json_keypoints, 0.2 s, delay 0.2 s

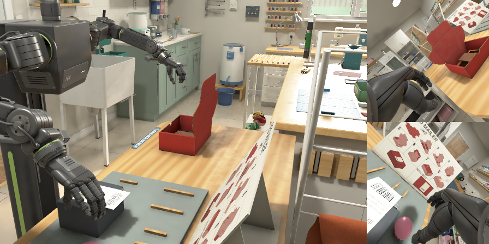R 411 -576 126, 10 -10 -99, 96 -24 12, 73, tips 13 -3 105, 17 82 105, 3 82 105, -11 83 102, -23 82 89. L 427 366 179, 26 -15 -95, -86 41 -30, 28, tips 12 -19 104, 20 -60 105, 5 -60 105, -8 -33 56, -18 -32 50. Base. Camera 707 -1128 535, -15 93 -34, 99 17 2
{"right": {"points": [399.0, -564.2, 245.3, 366.8, -564.6, 120.7, 456.0, -586.7, 132.2], "thumb": [12.5, -3.4, 104.6], "index": [17.3, 81.6, 104.9], "middle": [3.1, 81.9, 105.2], "ring": [-10.7, 82.8, 102.0], "little": [-23.4, 81.6, 89.1]}, "left": {"points": [396.0, 383.2, 293.1, 406.4, 375.5, 171.4, 448.0, 356.0, 185.7], "thumb": [12.3, -18.9, 104.0], "index": [19.6, -59.7, 105.0], "middle": [5.3, -59.5, 104.8], "ring": [-8.3, -33.2, 56.3], "little": [-17.7, -32.5, 50.2]}, "base": [0.0, 0.0, 0.000]}

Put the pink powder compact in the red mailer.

{"right": {"points": [405.0, -570.1, 220.2, 367.1, -566.1, 97.3, 456.9, -588.9, 104.0], "thumb": [12.6, -3.7, 104.6], "index": [17.3, 81.7, 104.9], "middle": [3.1, 82.1, 105.2], "ring": [-10.0, 82.3, 102.0], "little": [-23.4, 83.2, 88.8]}, "left": {"points": [395.9, 383.4, 293.1, 406.6, 375.6, 171.5, 447.6, 356.3, 185.5], "thumb": [12.2, -19.1, 104.0], "index": [19.5, -58.9, 104.8], "middle": [5.5, -58.9, 104.9], "ring": [-8.3, -33.2, 56.1], "little": [-17.9, -32.9, 49.7]}, "base": [0.0, -0.1, 0.000]}
